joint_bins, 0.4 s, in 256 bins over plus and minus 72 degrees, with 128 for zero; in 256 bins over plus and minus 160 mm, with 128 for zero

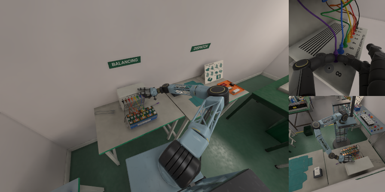R joints 67 81 63 96 -1 38 -114, 773 -71 172, 34 84 -43, -4 47 88, 4, tips 0 -17 159, 30 94 177, 0 10 160, -30 95 177. Torso joints 602. Camera 16 176 956, 67 -23 -71, -33 -94 0

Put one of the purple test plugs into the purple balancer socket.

129 128 128 129 128 128 128 8 128 112 138 128 128 128 128 151 145 128 128 128 128
